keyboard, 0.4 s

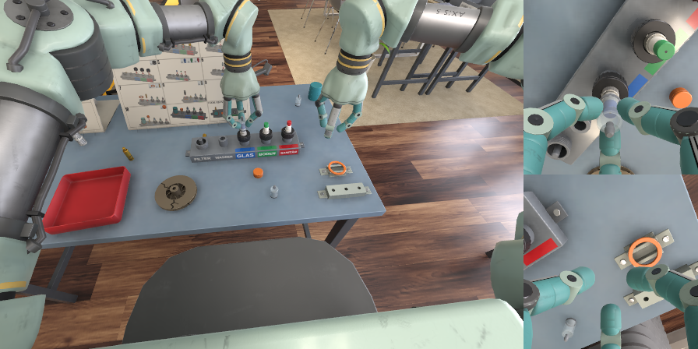R 175 354 422, 0 100 0, 57 0 -82, 30, tips 0 -23 147, 20 12 146, -20 11 147. L -53 377 477, 0 100 0, 96 0 -30, 15, tips 0 15 146, 14 -8 146, -14 -9 146. Base. Head -6 52. Camera 488, 0 79 61, 100 0 0

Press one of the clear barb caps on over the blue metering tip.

L> f12 x14 thumb 0 -11 -8 index -16 9 -15 middle 14 9 -14
